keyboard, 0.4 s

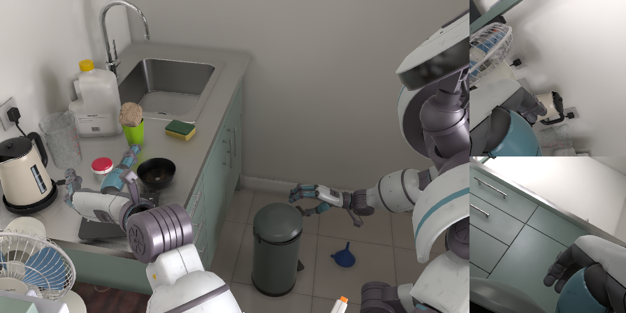R 244 1203 1238, -86 51 6, -51 -86 6, 62, tips 21 16 153, 30 98 154, 6 98 154. L -264 560 692, -13 0 99, 91 -39 12, 119, tips 21 13 152, 30 -130 154, 6 -130 154. Camera 1599, 0 61 79, 100 0 0

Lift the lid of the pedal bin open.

R> a41 r69 s13 k2 e2 l9 x4 thumb 1 1 1
